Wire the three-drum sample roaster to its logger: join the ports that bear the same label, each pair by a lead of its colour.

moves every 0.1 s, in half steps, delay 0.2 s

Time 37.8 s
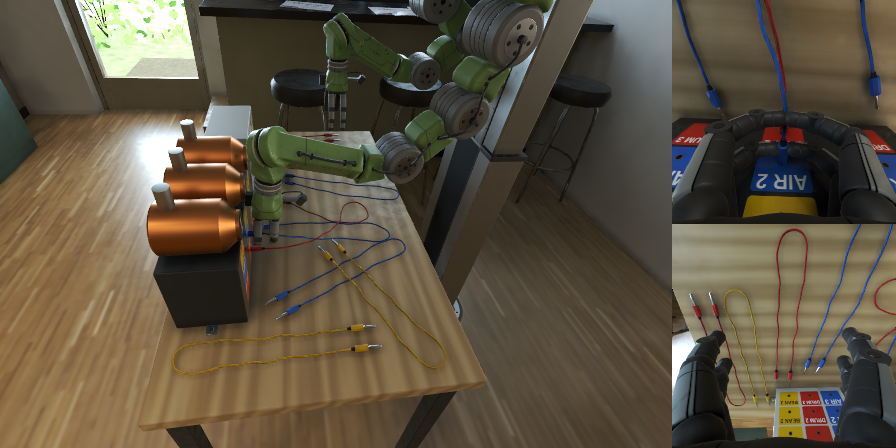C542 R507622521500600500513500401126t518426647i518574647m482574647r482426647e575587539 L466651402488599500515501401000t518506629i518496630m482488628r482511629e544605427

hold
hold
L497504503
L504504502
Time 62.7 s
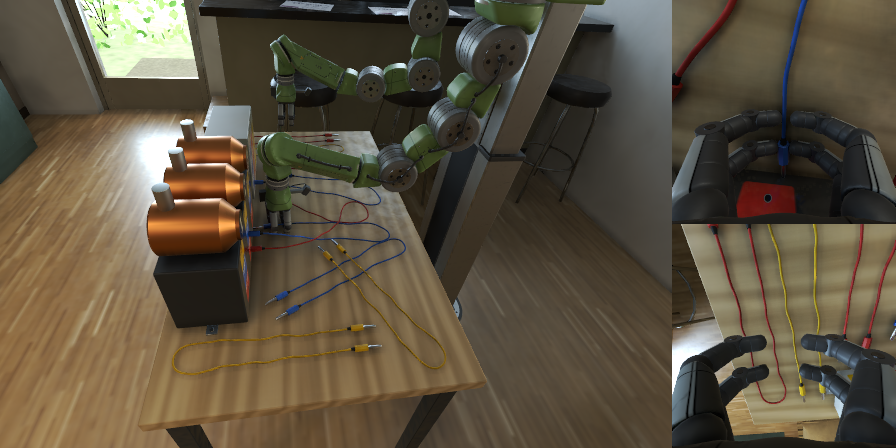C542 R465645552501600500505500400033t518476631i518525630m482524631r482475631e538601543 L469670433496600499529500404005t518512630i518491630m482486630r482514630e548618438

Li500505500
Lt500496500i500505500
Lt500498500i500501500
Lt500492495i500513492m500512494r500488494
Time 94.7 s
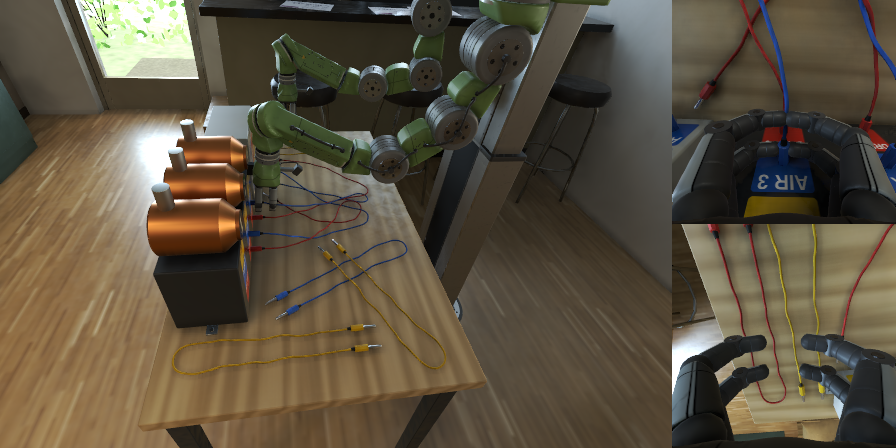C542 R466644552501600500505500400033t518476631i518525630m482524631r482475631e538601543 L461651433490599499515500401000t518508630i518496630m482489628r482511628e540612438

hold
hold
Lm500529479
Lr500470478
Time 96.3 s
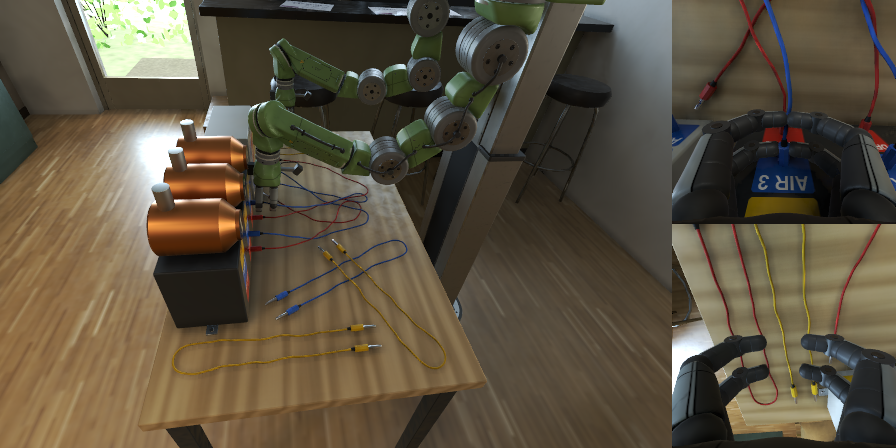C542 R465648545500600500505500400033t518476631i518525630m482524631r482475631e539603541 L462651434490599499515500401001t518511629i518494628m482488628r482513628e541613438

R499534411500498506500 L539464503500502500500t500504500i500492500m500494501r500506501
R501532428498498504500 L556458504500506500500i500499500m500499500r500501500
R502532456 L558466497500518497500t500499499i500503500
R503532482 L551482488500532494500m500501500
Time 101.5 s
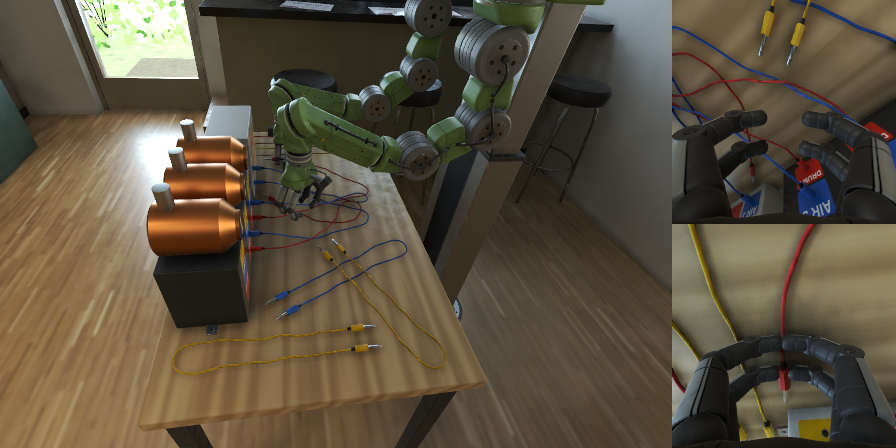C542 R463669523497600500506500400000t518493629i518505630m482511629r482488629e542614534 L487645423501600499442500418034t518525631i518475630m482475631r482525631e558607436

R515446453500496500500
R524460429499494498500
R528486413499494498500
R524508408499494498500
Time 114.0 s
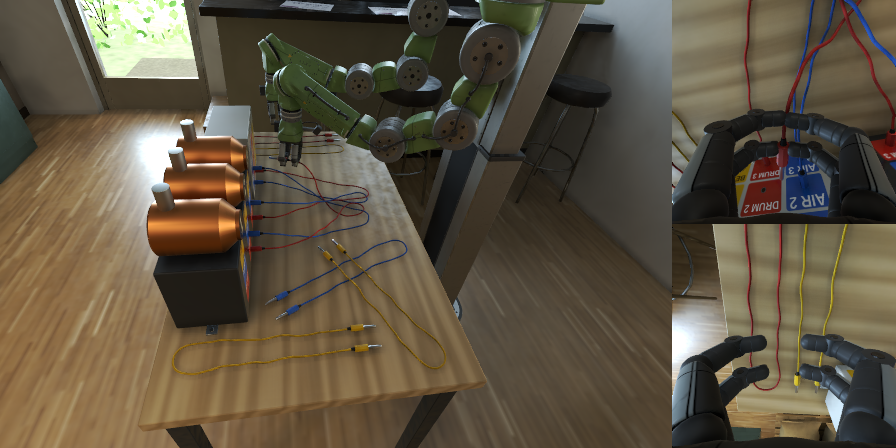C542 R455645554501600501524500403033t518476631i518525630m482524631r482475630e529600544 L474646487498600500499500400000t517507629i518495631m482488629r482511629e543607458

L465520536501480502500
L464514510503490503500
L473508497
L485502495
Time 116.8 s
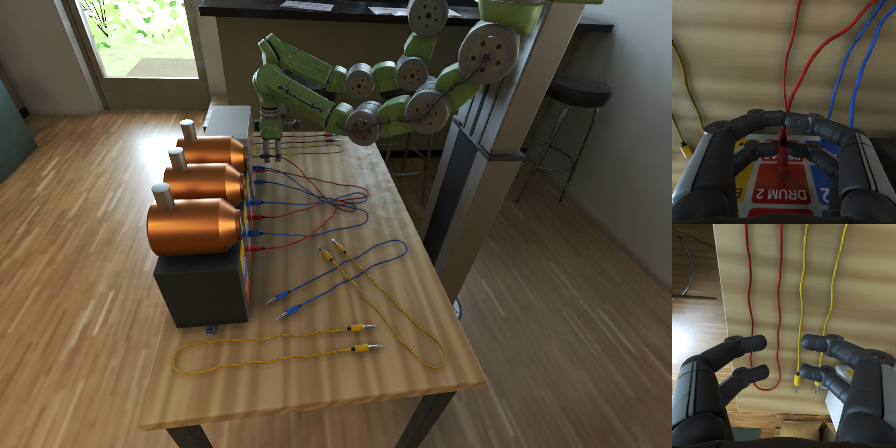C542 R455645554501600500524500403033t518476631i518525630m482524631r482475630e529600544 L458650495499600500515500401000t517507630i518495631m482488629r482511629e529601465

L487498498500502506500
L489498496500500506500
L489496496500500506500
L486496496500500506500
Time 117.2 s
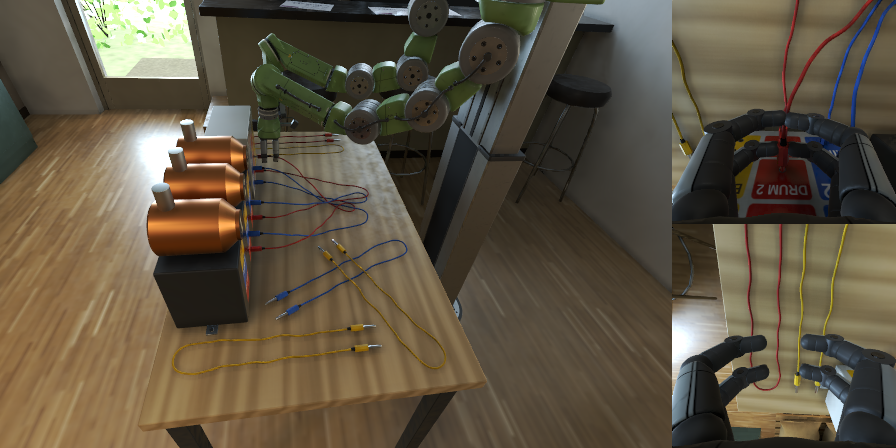C542 R455645554501600500524500403033t518476631i518525630m482524631r482475630e529600544 L456650494498600500515500401000t517507630i518495631m482488629r482511629e528600465

L483496496
L482496494
L482496494
L483494496
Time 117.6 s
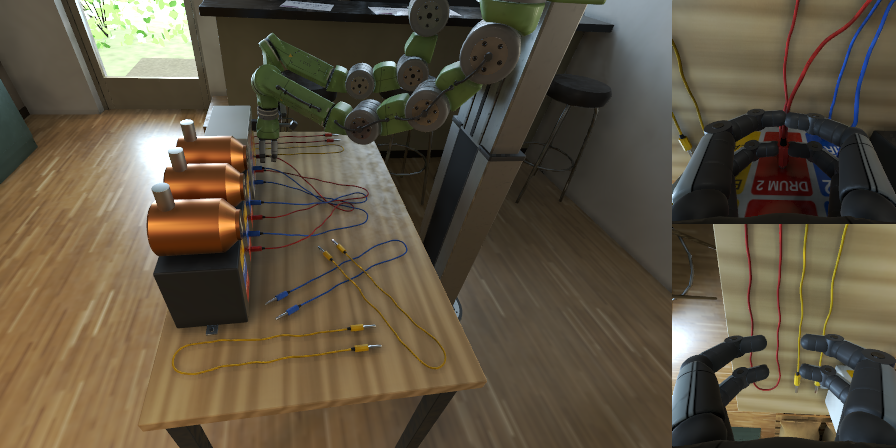C542 R455645554501600500524500403033t518476631i518525630m482524631r482475630e529600544 L455650494495600500515500401000t517507630i518495631m482488629r482511629e528600465

L483494496
L480494496
L476494494
L472494492
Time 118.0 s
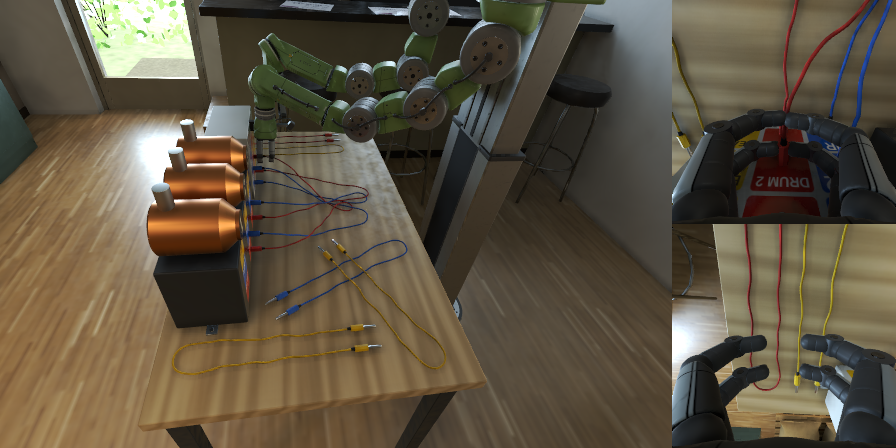C542 R455645554501600500524500403033t518476631i518525630m482524631r482475630e529600544 L453651494495600500515500401000t517507630i518495631m482489629r482511629e526598465

L469494492
L472494492
hold
Lr500470477
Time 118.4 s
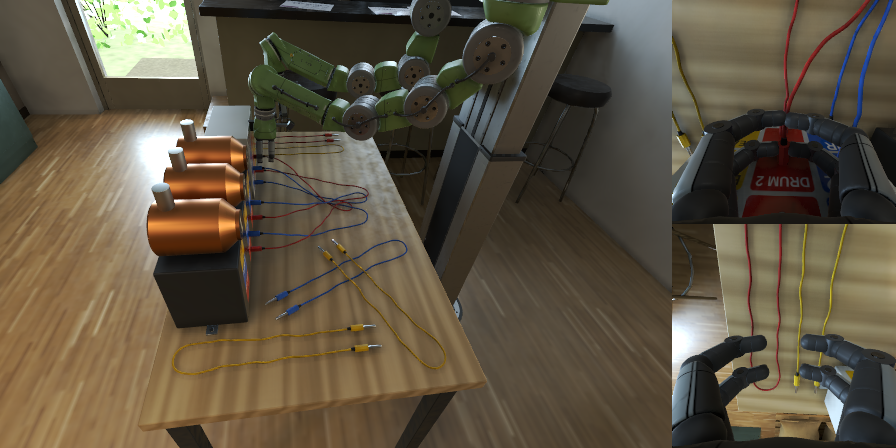C542 R456645554501600500524500403033t518476631i518525630m482524631r482475630e529600544 L453651494495600500515501401000t517507630i518495631m482489629r482511629e525597465

hold
hold
L490494495
L505494496
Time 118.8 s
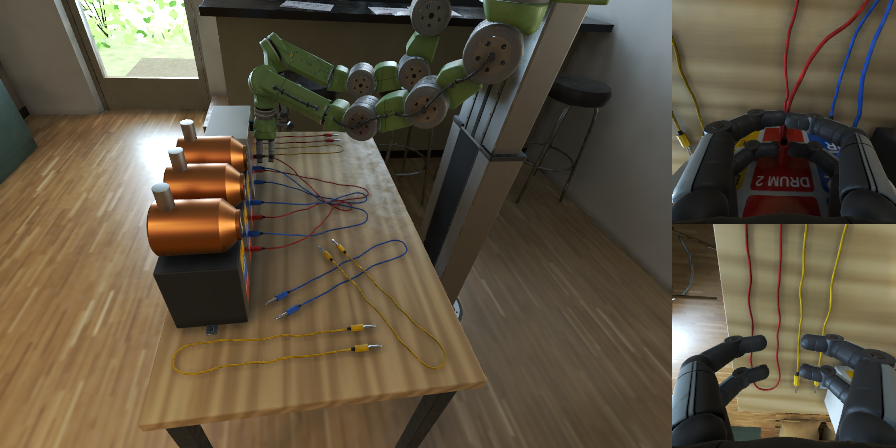C542 R456645554500600500524500403033t518476631i518525630m482524631r482475630e529600544 L453651494495600500515501401000t517507630i518495631m482489629r482511629e526598465

L506496498
hold
hold
hold
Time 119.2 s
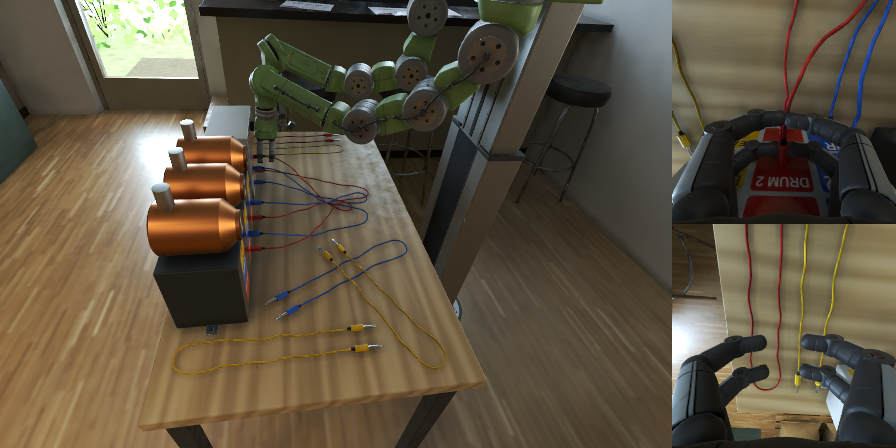C542 R454646554501600500524500403033t518476631i518525630m482524631r482475630e528600544 L453651494494600500515501401000t517507630i518495631m482489629r482511629e527600465

R510506496498502501500 L502496499r500471477
R515518493500504503500 L500496497t501488490i500521481m500521485r500479485
R523532490500508506500 Lt501504498i500499495m500503496r500497497
R524536488498512507500 L502494499t501516502i500482500m500489501r500512502
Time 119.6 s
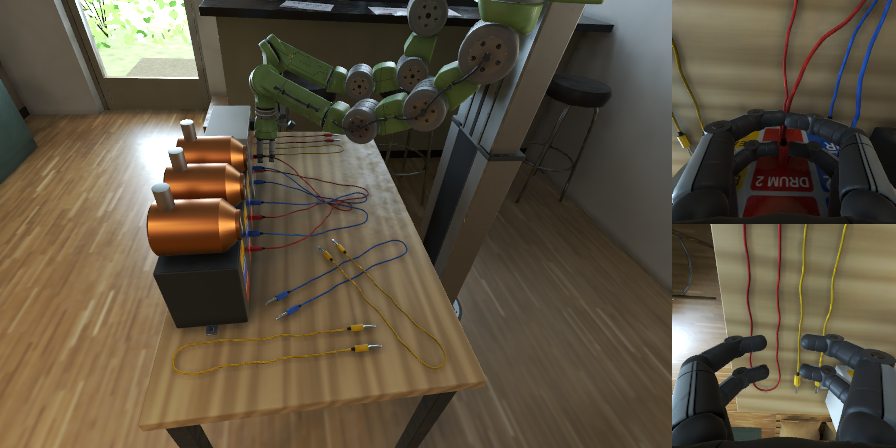C542 R455646554500600500523500403033t518476631i518525630m482524631r482475630e529600544 L453650494495600499515500401000t517507630i518495631m482488629r482511629e527599465

R504532486498510504500 L508486501t501518503i500479500m500487501r500515502
R473522484500506503500 L520476501t501516503i500480502m500486501r500515501
R442516479 L540468500t500506501i500491501m500493501r500507501
R421518473 L556462497500498500500t500500499i500498500m500498500r500501500
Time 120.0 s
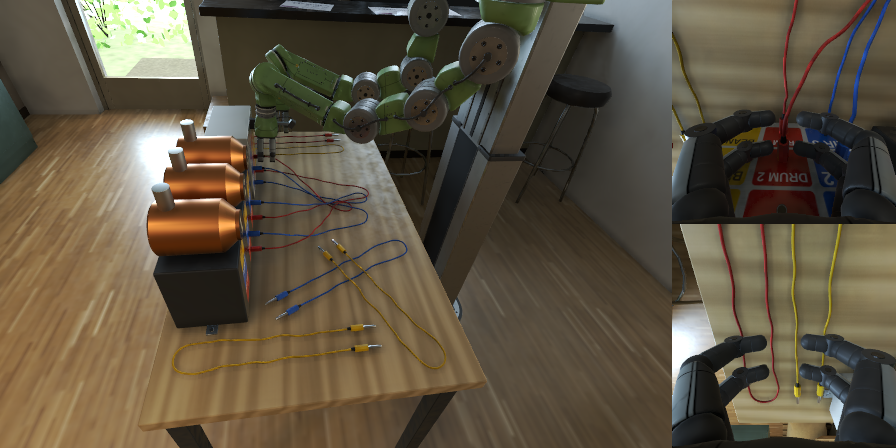C542 R456654551497600499516500401033t518476631i518525630m482524631r482475630e533606543 L455648494494600500515500401031t518524632i518477631m482477630r482523631e528600465

R412518468 L564468479499492498500m500501500
R416518467 L566480457500486497500
R440516470 L566494433500480497500m500501500
R465514475 L566502417499474496500
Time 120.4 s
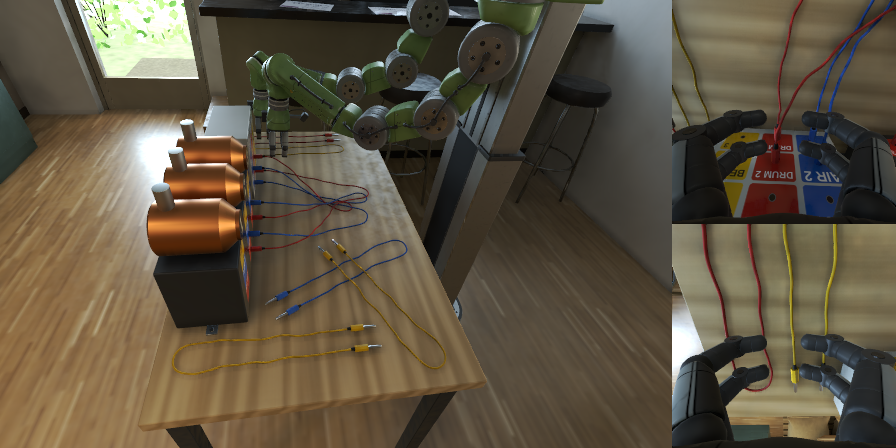C542 R441658546498600499516500401033t518476631i518525630m482524631r482475630e521603542 L465642492494600499518500402034t518525631i518475631m482475630r482525631e535603463

R484508482 L566506411500472494500
R494502490 L566506411500472494500
R499500496 L566506411500474494500
L563506411500474494500
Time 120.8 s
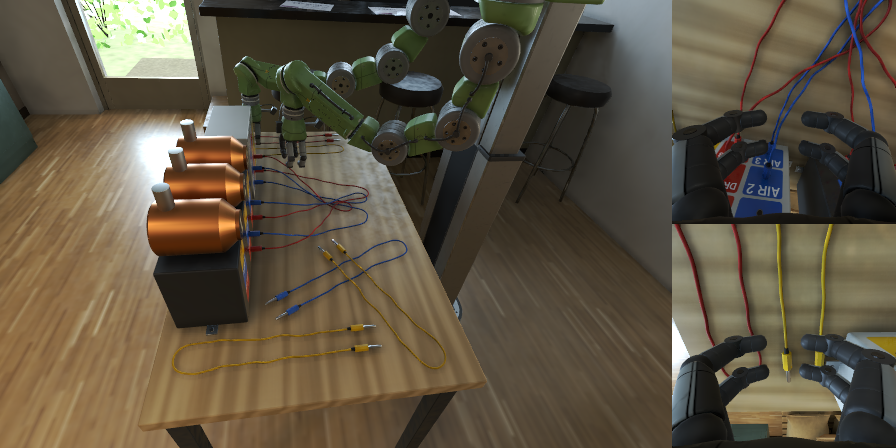C542 R433661542497600500516500401033t518476631i518525630m482524631r482475630e513599540 L479642473496600500537501407034t518525631i518475631m482475630r482525631e550609452

L562508412500474494500
L559508418499474496500
L547506435499480496500
L533504456499486496500
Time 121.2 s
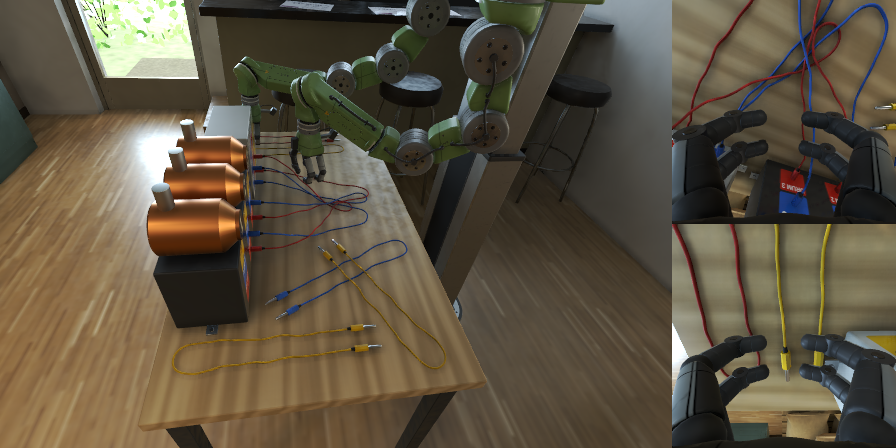C542 R433661542497600499516500401033t518476631i518525630m482524631r482475630e512599540 L490643458498600500552501414034t518525631i518475631m482475630r482525631e560610446

L519502473499492498500
L510502487499496498500
L506500495499498498500
hold
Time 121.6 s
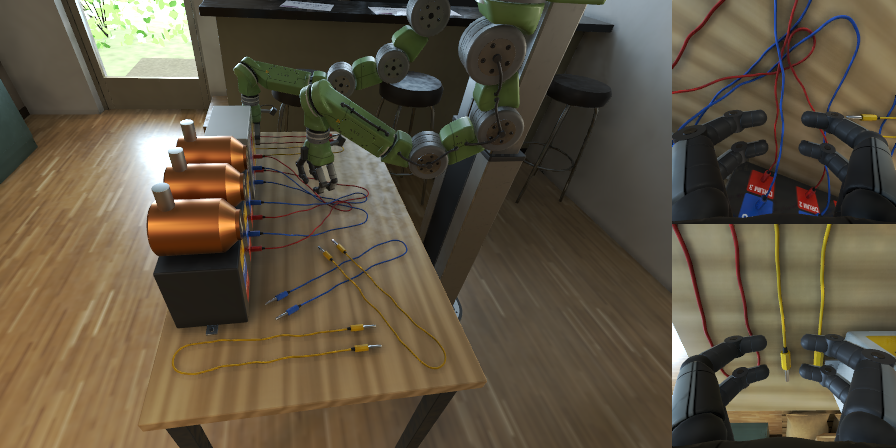C542 R433661542497600499516500401033t518476631i518525630m482524631r482475630e513599540 L496644450499600500559500419034t518525631i518475631m482475630r482525631e568610442

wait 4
R503498500
hold
hold
R501506502500496500500t500504500i500495500m500495500r500505500
R498514504500492500500
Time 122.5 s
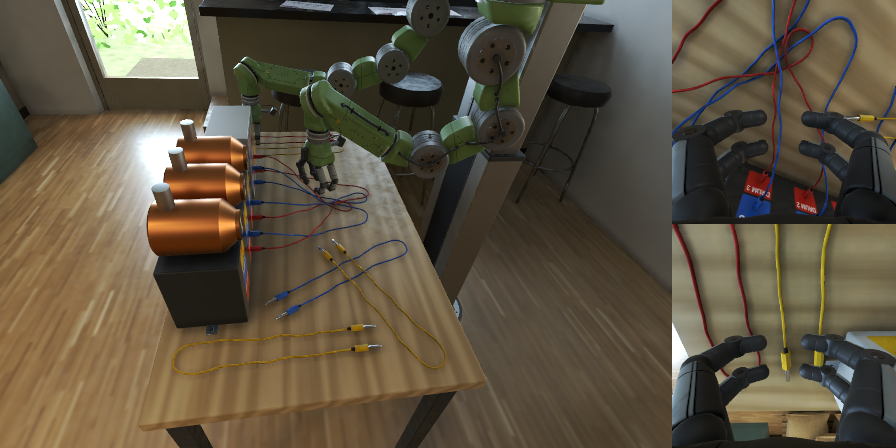C542 R433661542497600499516500401033t518476631i518525630m482524631r482475630e513599540 L496644450500600499560499420034t518525631i518475631m482475630r482525631e568609442

R497524505500490500500t500504500m500495500r500505500
R495530504500490500500t500503500i500495500m500495500r500505500
R498532501i500495500m500495500r500505500
R501528502t500503500m500495500r500505500
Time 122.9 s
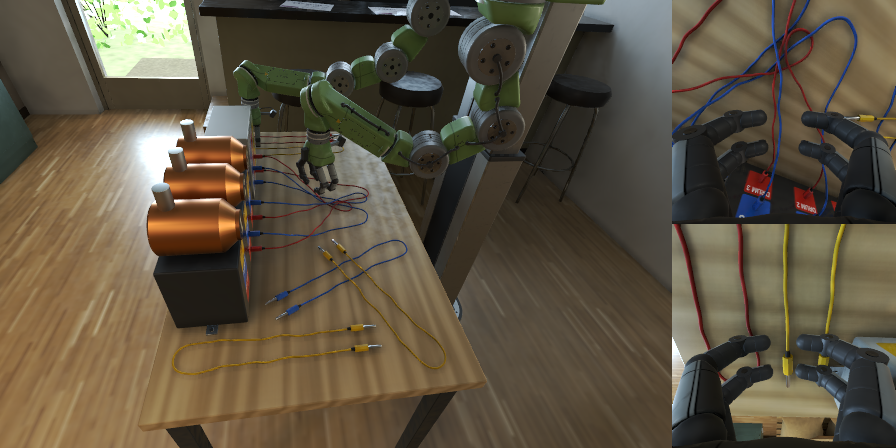C542 R432665543497600499521500402024t518480631i518520630m482519631r482480630e512599540 L496644450500600499560499420034t518525631i518475631m482475630r482525631e568609442

R501520502500498503500t500503500i500495500m500495500r500505500
R503510500t500504500i500495500m500495500r500505500
Rt500504500m500495500r500505500
Ri500495500m500500499r500499500
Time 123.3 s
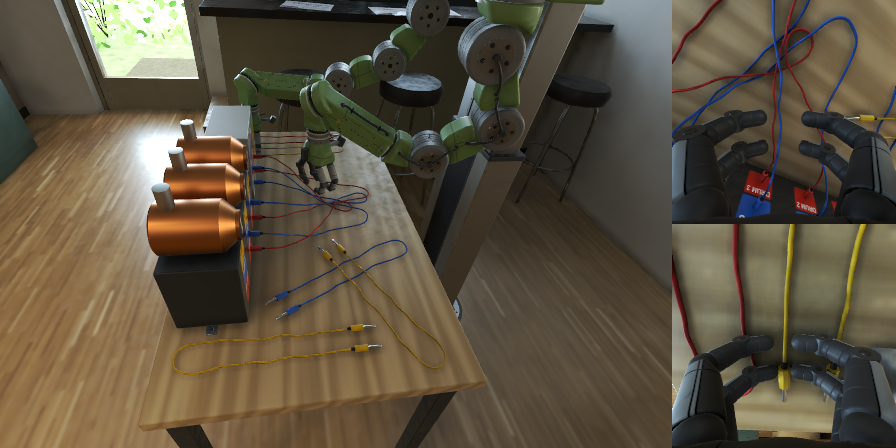C542 R432670543496600499524500403015t518484630i518515630m482514631r482486631e511599541 L496644450500600499560499420034t518525631i518475631m482475630r482525631e568609442

Rt500504500i500495500r500499499 L500500500
Rt500504500m500501499
Ri500495501
Rt500503500
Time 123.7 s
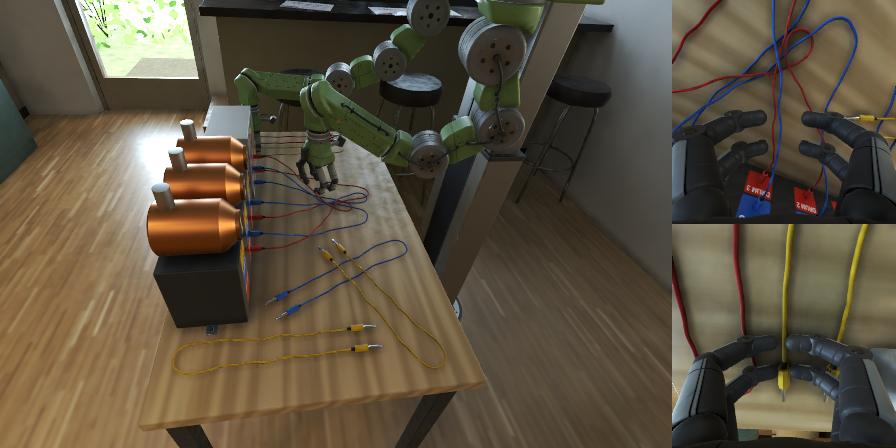C542 R432670543496600499524500403004t518489630i518509630m482514630r482485631e511599541 L496644450500600500560499420034t518525631i518475631m482475630r482525631e568609442

Rt500503500i500495500
R503502500t500504500i500495500
Rt500504500i500494500
Rt500503497i500493496m500494497r500506497
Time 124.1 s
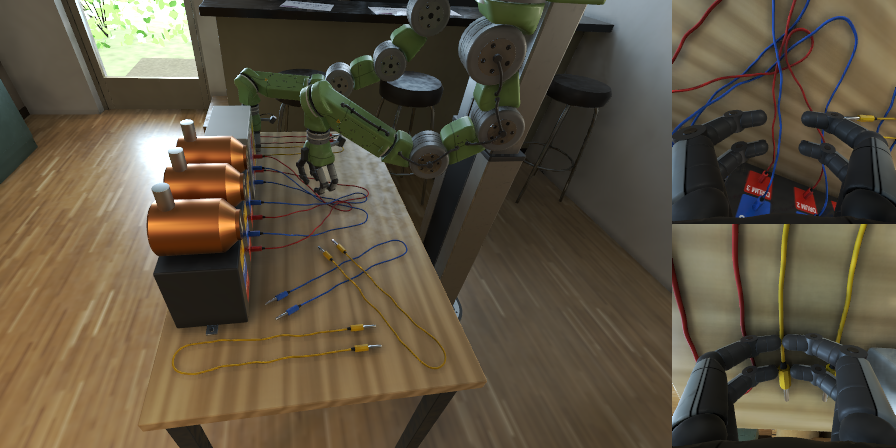C542 R432670543496600499524500403000t518491631i518506631m482514630r482485630e511599541 L496644450500600500560499420034t518525631i518475631m482475630r482525631e568609442

Rt500512491i500481486m500481489r500519489
Rt500519484i500472474m500472479r500528479
Rt500521482i500470471m500471476r500529476
Rt500521483i500470472m500471477r500529477
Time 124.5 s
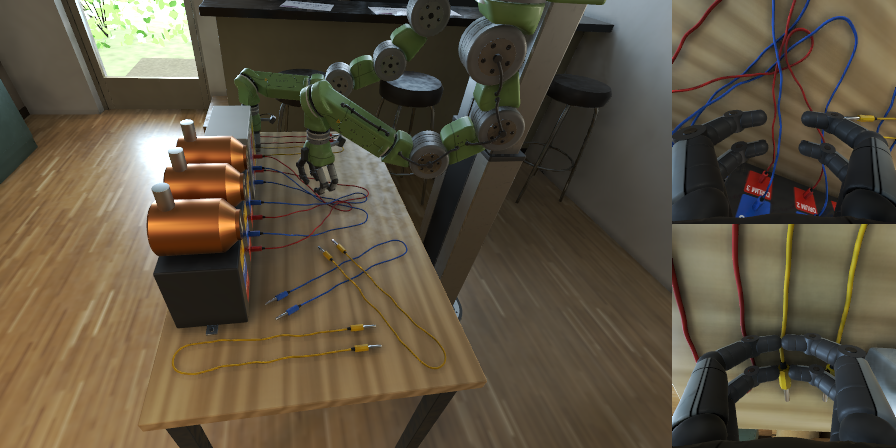C542 R432670543496600499524500403000t518491630i518505630m482512629r482488629e511599541 L496644450500600500560499420034t518525631i518475631m482475630r482525631e568609442

Rt500520484i500470473
hold
hold
Rt501520485
hold
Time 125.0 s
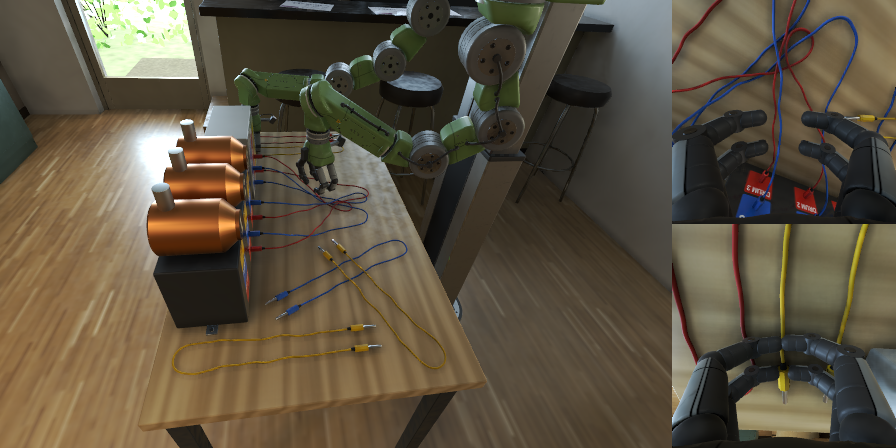C542 R432670543496600499524500403000t518492629i518505630m482511629r482488629e511599541 L496644450500600500560499420034t518525631i518475631m482475630r482525631e568609442

hold
hold
Rt500520484
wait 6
R505490503
R514478507
R532464515500500500500
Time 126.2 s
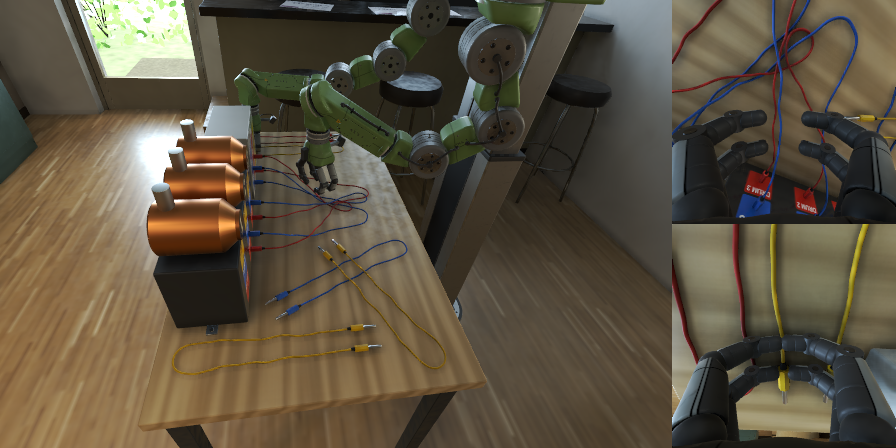C542 R432670543496600499524500403000t518493629i518504630m482511629r482488629e511600541 L496644450500600500560499420034t518525631i518475631m482475630r482525631e568609442

R558458521
R584462527
R602468526
R600474514
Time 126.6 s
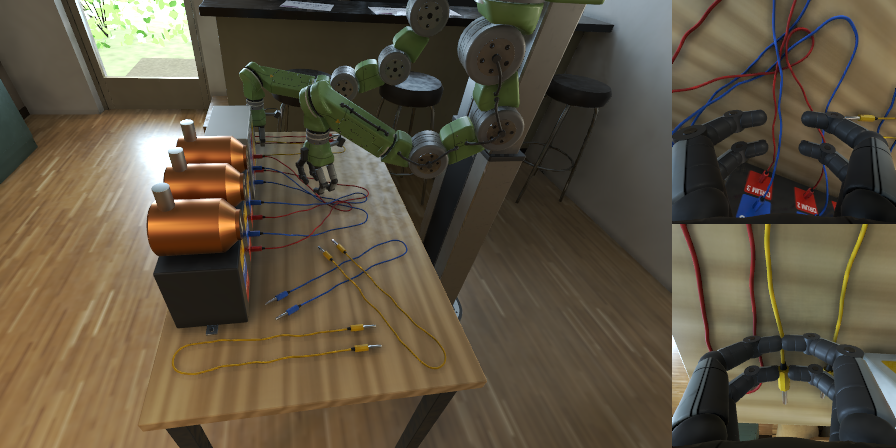C542 R438664546496600499524500403000t518493629i518504630m482511629r482488629e518603542 L496644450500600500560499420034t518525631i518475631m482475630r482525631e568609442

R587476499500502497500
R560482472500504497500
R536486447500504497500r500530477
R524490421500506497500
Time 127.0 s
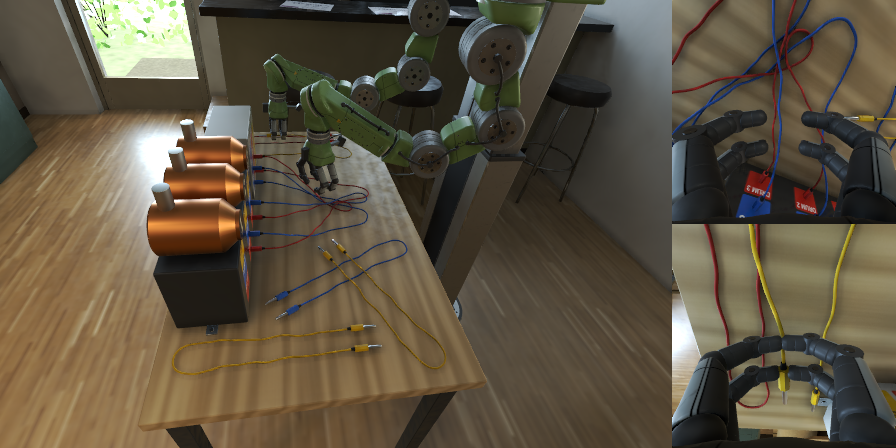C542 R459658548496600499523500403000t518493629i518504630m482511629r482488629e538610541 L497644450500600499560499420034t518525631i518475631m482475630r482525631e568609442

R524496403500508497500
R528506391500508497500t500520484m500471477
R528516391500508497500
R515526410500508500500
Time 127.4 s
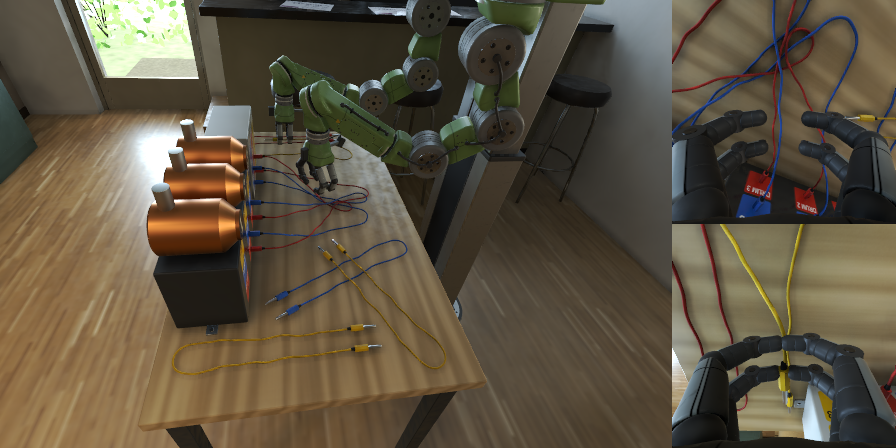C542 R463657534497600500519500402000t518493629i518504630m482511629r482488629e541611537 L496644450500600499560499420034t518525631i518475631m482475630r482525631e568609442

R499532432
R483528459497502500500t501520484
R472516479
R476506494
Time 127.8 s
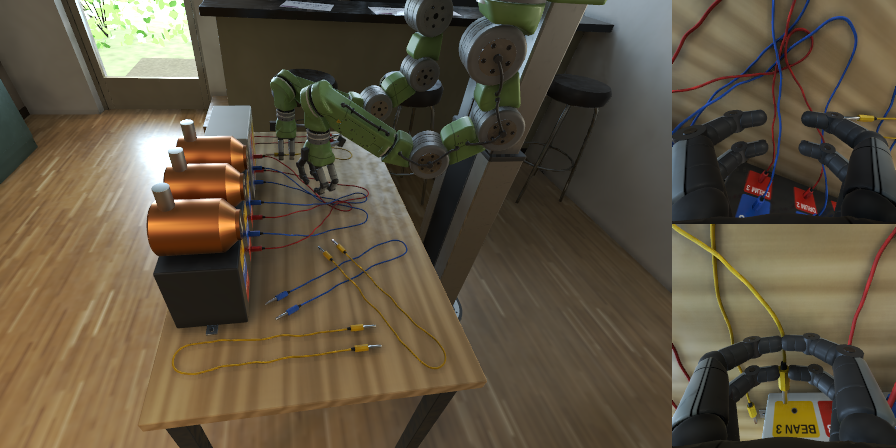C542 R466662515497600501514501401000t518493629i518504630m482511629r482488629e542614532 L496644449500600500560499420034t518525631i518475631m482475630r482525631e568609442

R489502499
R497498500
hold
hold
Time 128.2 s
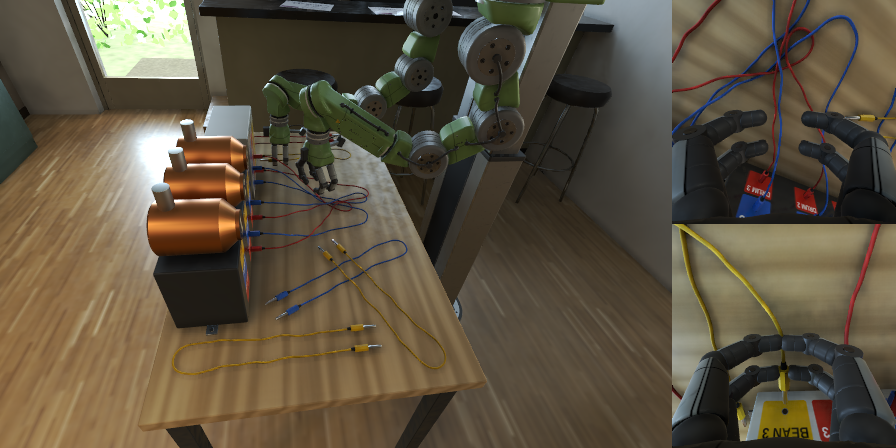C542 R462664513498600500514500401000t519493629i518504629m482511629r482488629e538613530 L496644450500600500560499420034t518525631i518475631m482475630r482525631e568609442

hold
hold
hold
R500498500
R494498500
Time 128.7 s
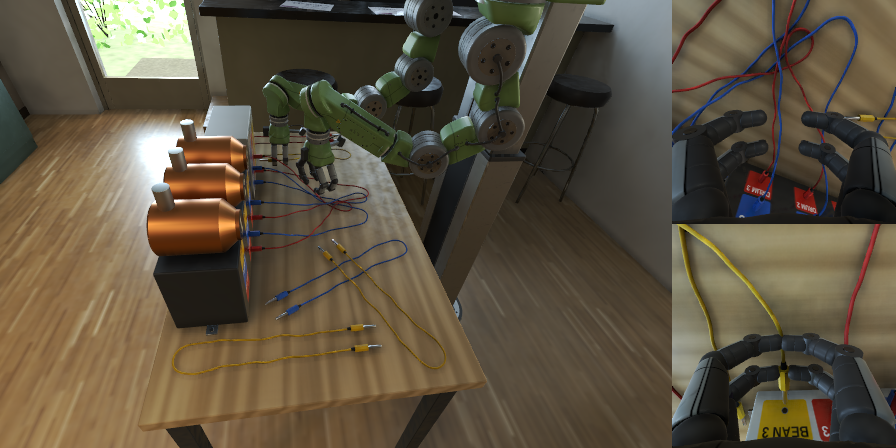C542 R462664513498600499514500401000t519493629i518504629m482511629r482488629e537613530 L496644450500600500560499420034t518525631i518475631m482475630r482525631e568609442

R492498499501502502500
R489496499
R490496498
R490496498
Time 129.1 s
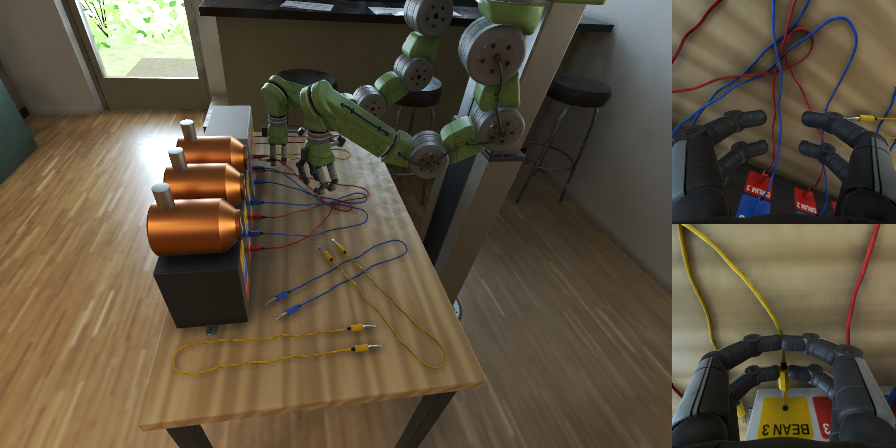C542 R460664512497600500513500401000t519493629i518504629m482511629r482488629e536613530 L496644450500600500560499420034t518525631i518475631m482475630r482525631e568609442

R492498499
R490498501
R492498499
R490496498
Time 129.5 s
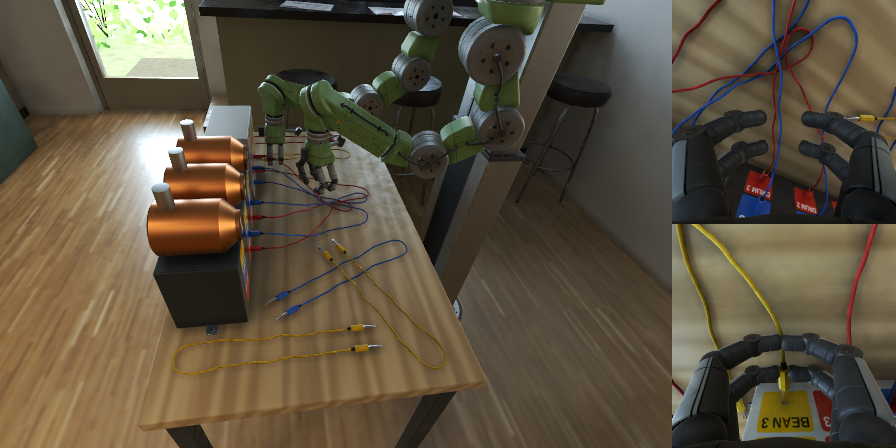C542 R457664512497600500513500401000t519493629i518504629m482511629r482488629e534612530 L496644450500600500560499420034t518525631i518475631m482475630r482525631e568609442

R490498498
R490498498
R489498499
R487498498500500503500
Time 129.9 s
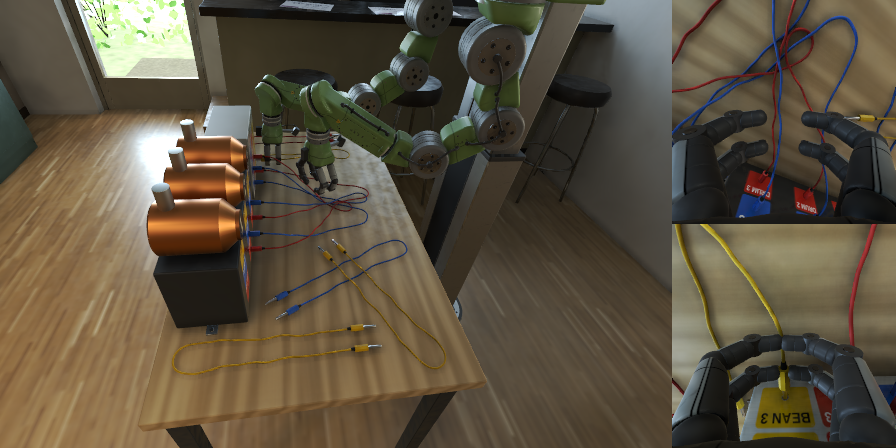C542 R456664512497600500513500401000t519493629i518504629m482511629r482488629e532611529 L496644450500600500560499420034t518525631i518475631m482475630r482525631e568609442

R487498498
R486498499498500504500
R486498499498500504500
R483498499i500471474
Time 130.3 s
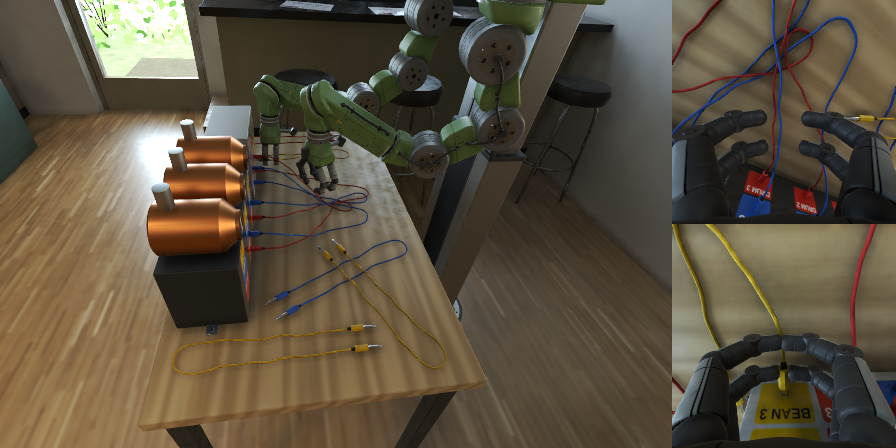C542 R454664511496600500513500401000t519493629i518504629m482511629r482488629e531611529 L496644450500600500560499420034t518525631i518475631m482475630r482525631e568609442

R480498499501500504500
R479498497
R480498499
R480498499
